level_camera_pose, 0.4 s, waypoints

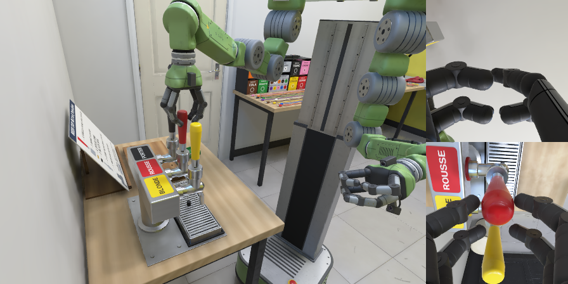R -69 247 630, 1 100 0, 84 -1 54, 34, tips 18 -25 146, 18 26 146, -18 21 145, -18 -21 145. L 298 312 393, -91 16 -39, 32 -35 -88, 0, tips 0 0 147, 18 -11 108, -18 -11 108, -18 11 108. Base. Camera 605, 2 45 89, 100 -4 0
R483562408501600500584499554034t500500500i500500500m500500500r500500500 L574578348409516461532465412000t500500500i500500500m500500500r500500500 B500500500

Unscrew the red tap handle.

R479562407500600500594500466035t500499501m500504501r500495501 Li500499501m500499500r500500501
